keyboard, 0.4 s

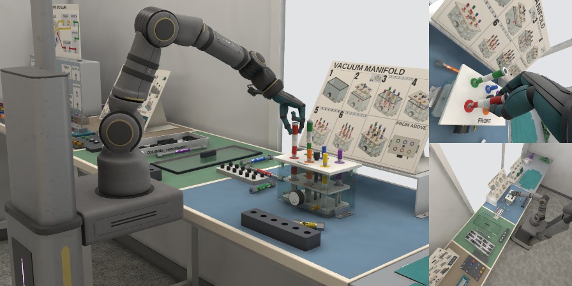R 224 340 1583, 10 97 -24, 99 -7 15, 5, tips 12 27 104, 13 51 105, 6 38 53. Base. Camera 553, 0 23 97, 100 0 0

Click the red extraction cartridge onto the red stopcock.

> a1 r8 z8 thumb 0 -7 0 index 0 7 0 middle 0 0 1
